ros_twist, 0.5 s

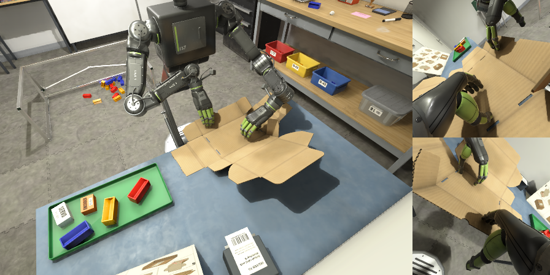R 334 -55 33, -6 0 -100, 100 0 -6, 96, tips 15 -12 123, 21 106 124, 4 107 125, -12 107 122, -28 104 102. L 523 80 22, -1 -13 -99, 7 99 -13, 60, tips 15 -9 124, 21 -84 125, 4 -84 125, -12 -84 122, -28 -87 109. Base. Camera 1061 -405 760, -61 29 -74, 47 88 -4

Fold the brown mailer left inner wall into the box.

right_twist: {linear: {x: -0.007, y: 0.017, z: 0.008}, angular: {x: -0.01, y: -0.14, z: 0.09}}
right_gripper: {position: 0.096}
right_thumb: {thumb_x: 0.000, thumb_y: 0.000, thumb_z: 0.000}
right_index: {index_x: 0.000, index_y: 0.000, index_z: 0.000}
right_middle: {middle_x: 0.000, middle_y: 0.000, middle_z: 0.000}
right_ring: {ring_x: 0.000, ring_y: 0.000, ring_z: 0.000}
right_little: {little_x: 0.000, little_y: 0.000, little_z: 0.000}
left_twist: {linear: {x: -0.004, y: 0.000, z: -0.015}, angular: {x: 0.01, y: -0.01, z: -0.11}}
left_gripper: {position: 0.064}
left_thumb: {thumb_x: 0.000, thumb_y: 0.000, thumb_z: 0.000}
left_index: {index_x: 0.000, index_y: 0.000, index_z: 0.000}
left_middle: {middle_x: 0.000, middle_y: 0.000, middle_z: 0.000}
left_ring: {ring_x: 0.000, ring_y: 0.000, ring_z: 0.000}
left_little: {little_x: 0.000, little_y: 0.000, little_z: 0.000}
cmd_vel: {linear: {x: 0.000, y: 0.000}, angular: {z: 0.000}}
